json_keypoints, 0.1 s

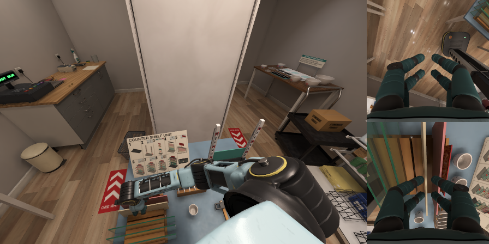R 417 -24 892, 10 -6 -99, 85 -51 11, 13, tips 19 -15 131, 19 14 131, -19 15 131, -19 -14 131. L 205 501 1225, 0 0 -100, 0 -100 0, 12, tips 19 15 131, 19 -14 131, -19 -14 131, -19 14 131. Base. Head -40 40. Camera 117 -52 1628, 59 -49 -64, -64 -77 0
{"right": {"points": [405.1, -17.6, 1011.0, 402.8, -16.1, 889.9, 430.7, -32.6, 893.6], "thumb": [18.7, -14.6, 130.7], "index": [18.6, 14.2, 131.1], "middle": [-18.6, 14.5, 130.8], "ring": [-18.6, -14.2, 130.7]}, "left": {"points": [205.0, 501.0, 1344.8, 204.6, 484.5, 1224.8, 204.5, 516.8, 1224.7], "thumb": [18.6, 14.5, 131.2], "index": [18.6, -13.9, 131.1], "middle": [-18.6, -13.9, 131.1], "ring": [-18.6, 14.2, 131.1]}, "base": [0.0, 0.0, 0.000], "head": [-0.697, 0.698]}

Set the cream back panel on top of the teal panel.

{"right": {"points": [403.4, -16.8, 1005.4, 401.7, -16.1, 884.3, 429.6, -32.6, 888.2], "thumb": [18.7, -13.7, 130.6], "index": [18.6, 14.3, 131.1], "middle": [-18.6, 14.6, 130.7], "ring": [-18.6, -14.3, 130.6]}, "left": {"points": [205.1, 501.1, 1344.7, 204.7, 484.4, 1224.8, 204.5, 517.1, 1224.7], "thumb": [18.6, 14.7, 131.3], "index": [18.6, -13.9, 131.2], "middle": [-18.6, -13.9, 131.2], "ring": [-18.6, 14.6, 131.2]}}
